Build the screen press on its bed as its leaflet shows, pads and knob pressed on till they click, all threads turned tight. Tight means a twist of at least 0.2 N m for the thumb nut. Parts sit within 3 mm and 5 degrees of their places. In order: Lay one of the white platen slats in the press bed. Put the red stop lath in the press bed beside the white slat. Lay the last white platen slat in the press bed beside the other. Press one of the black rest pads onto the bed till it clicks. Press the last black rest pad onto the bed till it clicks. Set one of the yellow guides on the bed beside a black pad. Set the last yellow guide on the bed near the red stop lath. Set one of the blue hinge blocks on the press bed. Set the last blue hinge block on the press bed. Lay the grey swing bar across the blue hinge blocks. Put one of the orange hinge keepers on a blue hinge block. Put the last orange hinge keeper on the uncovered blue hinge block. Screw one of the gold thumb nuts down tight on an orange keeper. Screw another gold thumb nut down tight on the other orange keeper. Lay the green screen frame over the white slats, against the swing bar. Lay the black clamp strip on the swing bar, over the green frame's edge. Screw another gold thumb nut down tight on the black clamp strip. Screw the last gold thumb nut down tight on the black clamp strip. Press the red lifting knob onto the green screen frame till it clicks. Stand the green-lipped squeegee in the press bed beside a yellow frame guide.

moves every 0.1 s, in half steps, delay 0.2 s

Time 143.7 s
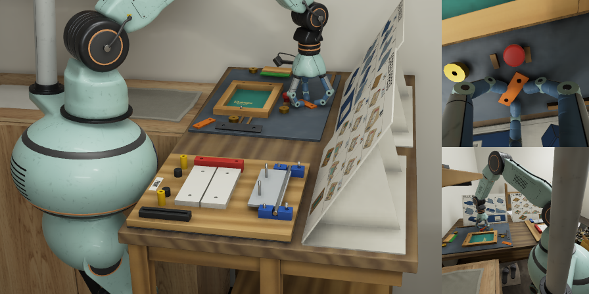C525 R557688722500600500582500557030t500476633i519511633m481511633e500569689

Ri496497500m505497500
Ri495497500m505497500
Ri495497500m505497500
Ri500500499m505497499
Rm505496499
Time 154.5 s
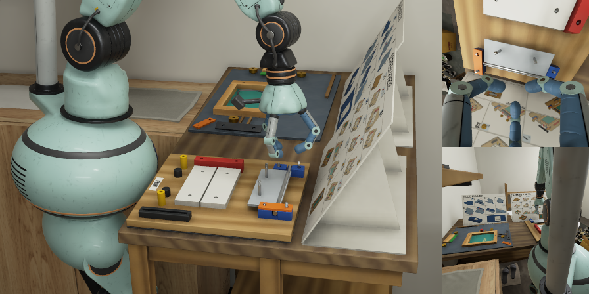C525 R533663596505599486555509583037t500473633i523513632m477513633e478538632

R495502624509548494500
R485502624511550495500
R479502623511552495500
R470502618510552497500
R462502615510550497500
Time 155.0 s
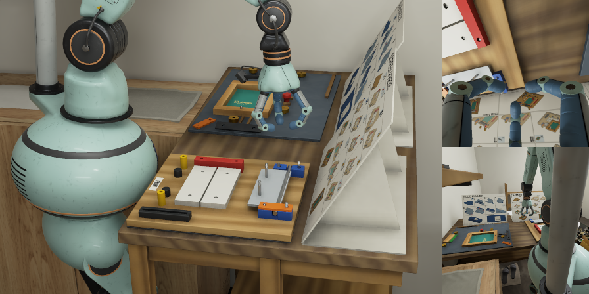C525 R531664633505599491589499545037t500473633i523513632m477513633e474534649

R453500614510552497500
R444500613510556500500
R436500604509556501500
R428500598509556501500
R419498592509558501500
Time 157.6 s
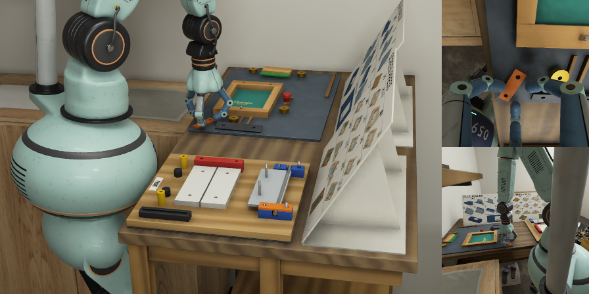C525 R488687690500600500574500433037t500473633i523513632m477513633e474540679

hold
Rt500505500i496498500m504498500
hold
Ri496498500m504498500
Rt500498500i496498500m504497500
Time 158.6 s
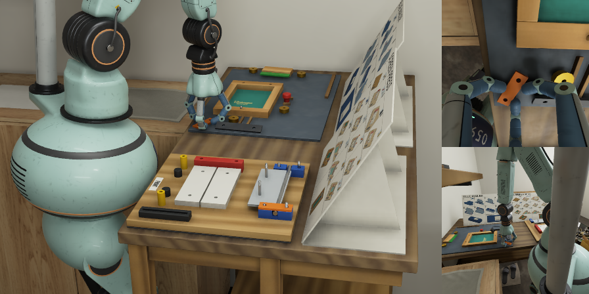C525 R488688690500600500574500433026t500475633i516510633m484510633e475540679

Ri500499500m505497500
hold
Rm505497499
Rm505496499
Rm505496499
Rm505496499
Rm505496499
Rm503497499
Rt500505498i496498498m503497497
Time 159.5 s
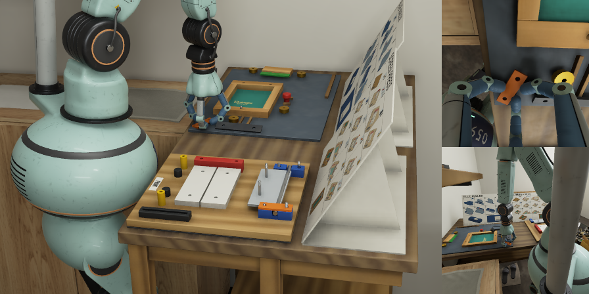C525 R488688690500600500574500433022t500474633i515508633m489508634e475540679

Rt500507497i494497496m505495495
hold
Rt500506498i497497498m504495497
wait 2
R500490500
R500478500
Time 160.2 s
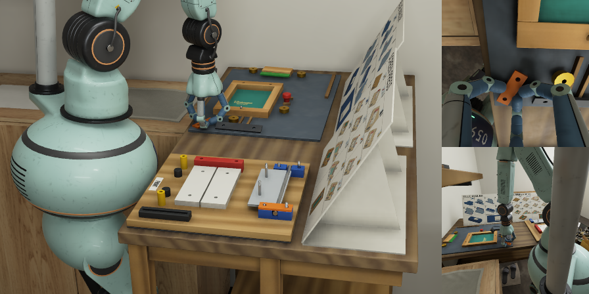C525 R488688690500600500574500433018t500475633i511508631m492508632e475540679

R501466498
R501456498
R500436500
R502420497500496500500
R515422476497482500500
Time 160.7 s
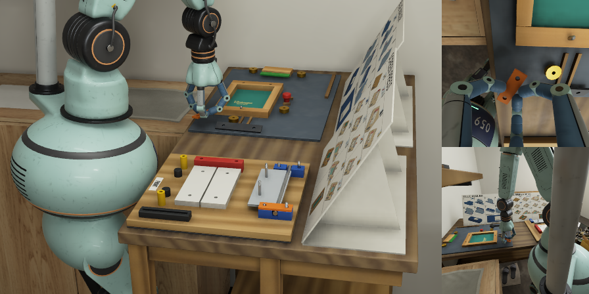C525 R488679690500600500574500433017t500475634i511508631m492508632e468535674

R532436452496462502500
R551462426496442502500
R562488406496426502500
R565500399495420504500
R566502397493420503500
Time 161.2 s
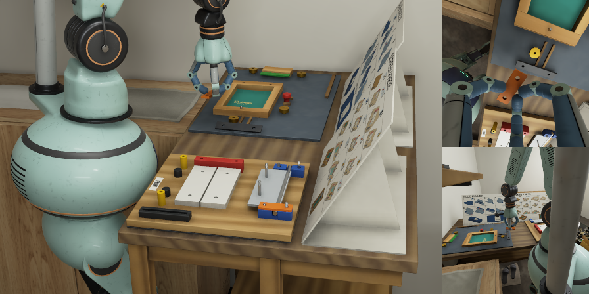C525 R498663675499600499595500469017t500475634i511508631m492508632e454527659

R567502395494418501500
R567502395495418504500
R566502397494418505500
R569502397495418504500
R568502394494418505500
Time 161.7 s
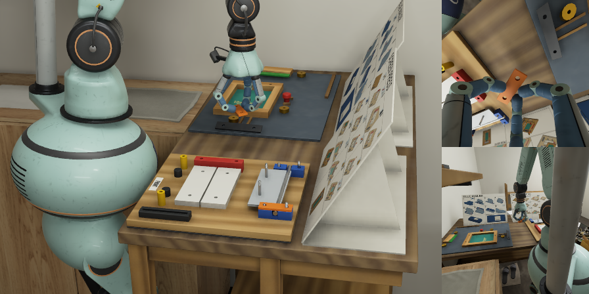C525 R515663647498600495590504544017t500475634i511508631m492508632e465530653

R567502395494420505500
R565504399495420507500
R562510406495426507500
R545532429497444505500
R527552458498468503500
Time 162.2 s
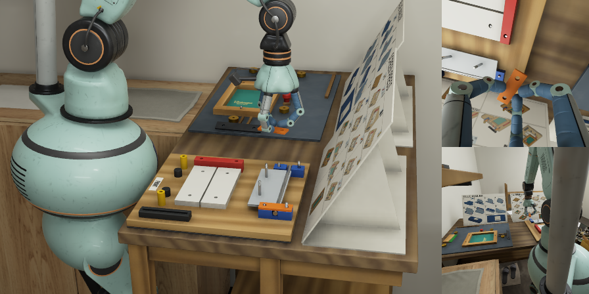C525 R533664620498600491536509593017t500475634i511508631m492508632e479536642

R513552482497484500500
R505540493
R500522500
hold
hold
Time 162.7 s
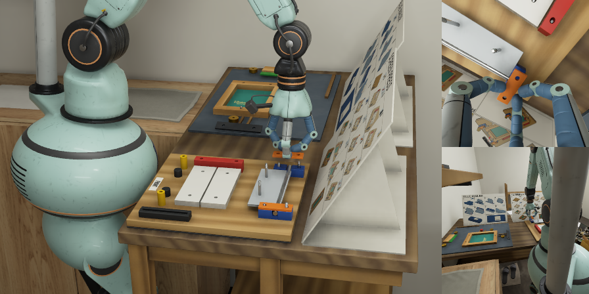C525 R536674614498599490521510597017t500475634i511508631m492508632e487543638

hold
R501502498
R503504500499500502500
R502506501
R502506501497502500500
R500508500
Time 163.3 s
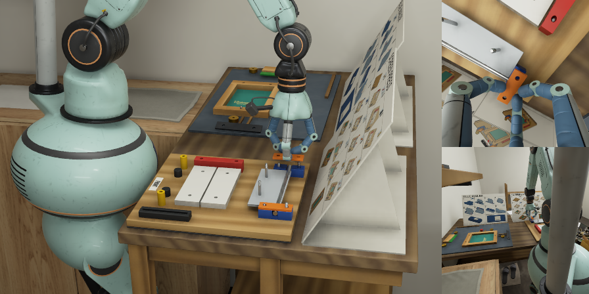C525 R537675614497599489521511597017t500475634i511508631m492508632e488543638

R500510500
R500514500
R502514501
R502516501
R500514500
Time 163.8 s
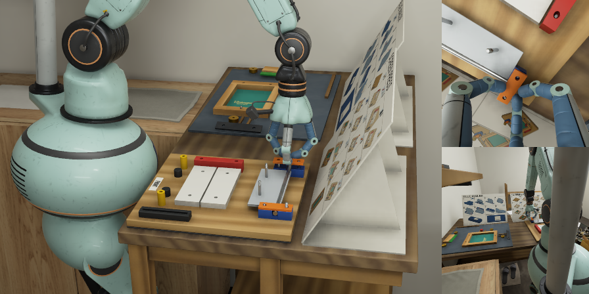C525 R537678614497599488522512597017t500475634i511508631m492508632e490545638

hold
R500502500
hold
hold
Rm502496497
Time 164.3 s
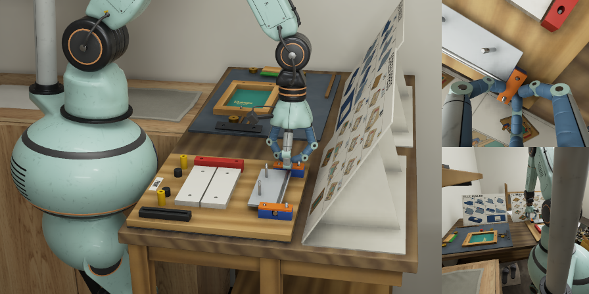C525 R537680614497599488522512597017t500475634i511508631m492508632e492546638

Rt500505497i502499499m498498498
Rt500501498i508503501m491502500
Rt500499499i512505502m485505501
Rt500498500i511505502m485505502
Rt500498500m491504501
Rt500499500
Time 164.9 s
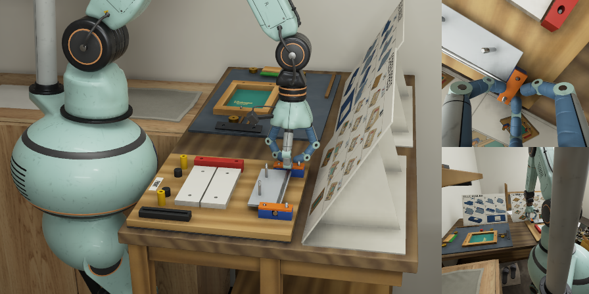C525 R537680614497599488522512597029t500475632i519511632m483510632e492546638

Ri501500500m500501500
hold
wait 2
R500488500
R498474499
R498462499
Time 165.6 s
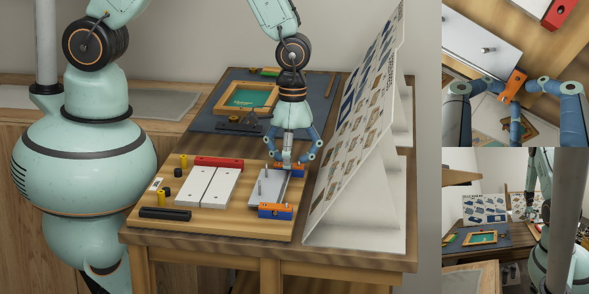C525 R537680614497599488522512597037t500473633i523513633m477514633e492546638

R500456503500498500500
R501458513500488500500
R500468524502478501500
R501476537502466501500
R502480548500454500500
